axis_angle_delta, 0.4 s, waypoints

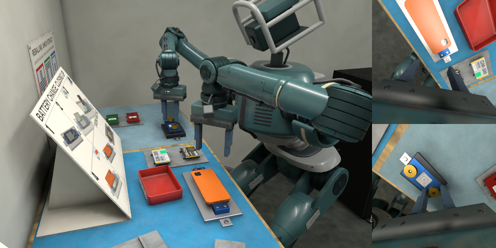R 298 -232 46, 0 -1 -100, 69 -72 1, 32. L 347 105 81, 1 0 -100, 53 -85 0, 70. Base. Camera 755 670 442, -46 -80 -39, -86 50 -1

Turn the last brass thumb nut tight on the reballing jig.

right rotation: 0.00 0.01 1.00 52.8
left position: 0.0 0.0 0.0
base: 0.0 0.0 0.0
